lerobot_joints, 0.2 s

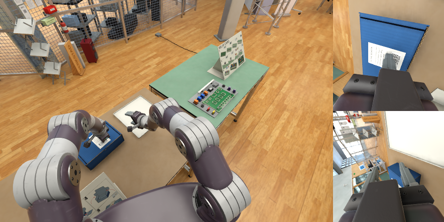R joints -14 57 41 59 -30 -39 103, 635 24 145, 71 50 -50, -41 -29 -87, 60. L joints -2 49 43 57 -38 17 -19, 575 208 98, 30 16 -94, -78 -52 -34, 0. Torso joints 940. Base. Camera 19 -21 911, 61 -19 -77, -29 -96 0
{"right_j1.pos": -13.8, "right_j2.pos": 57.1, "right_j3.pos": 40.9, "right_j4.pos": 58.6, "right_j5.pos": -29.6, "right_j6.pos": -39.0, "right_j7.pos": 102.8, "right_grip.pos": 64, "left_j1.pos": -2.3, "left_j2.pos": 49.3, "left_j3.pos": 42.8, "left_j4.pos": 57.4, "left_j5.pos": -37.8, "left_j6.pos": 16.6, "left_j7.pos": -19.0, "left_grip.pos": 0, "t1.pos": 939.5, "forward.pos": 0.0, "left.pos": 0.0, "turn_left.pos": 0.0}

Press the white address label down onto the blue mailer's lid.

{"right_j1.pos": -13.9, "right_j2.pos": 57.4, "right_j3.pos": 40.7, "right_j4.pos": 58.3, "right_j5.pos": -29.7, "right_j6.pos": -38.7, "right_j7.pos": 102.9, "right_grip.pos": 64, "left_j1.pos": -2.9, "left_j2.pos": 49.9, "left_j3.pos": 44.7, "left_j4.pos": 55.9, "left_j5.pos": -39.7, "left_j6.pos": 16.0, "left_j7.pos": -16.4, "left_grip.pos": 0, "t1.pos": 939.6, "forward.pos": -0.1, "left.pos": 0.0, "turn_left.pos": 0.0}
